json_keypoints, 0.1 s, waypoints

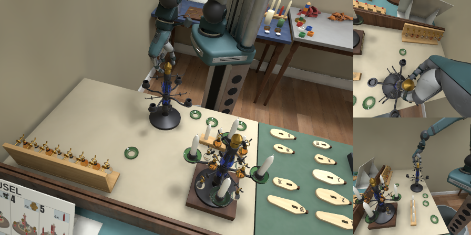R 369 346 296, -41 -1 -91, 86 33 -39, 22, tips 15 21 124, 15 73 125, 6 43 73. Base. Camera 539 1039 785, -21 -64 -73, -97 23 8
{"arm": {"points": [418.4, 346.7, 405.3, 351.4, 338.9, 303.9, 387.3, 352.5, 287.7], "thumb": [14.8, 21.1, 124.1], "index": [15.1, 72.6, 125.4], "middle": [6.0, 43.1, 73.2]}, "base": [0.0, 0.0, 0.000]}

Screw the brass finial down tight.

{"arm": {"points": [406.9, 368.5, 407.8, 352.6, 334.2, 304.3, 383.6, 358.0, 288.7], "thumb": [14.8, 21.0, 124.1], "index": [15.0, 72.8, 124.8], "middle": [6.0, 43.2, 73.8]}, "base": [-0.1, 0.0, 0.000]}
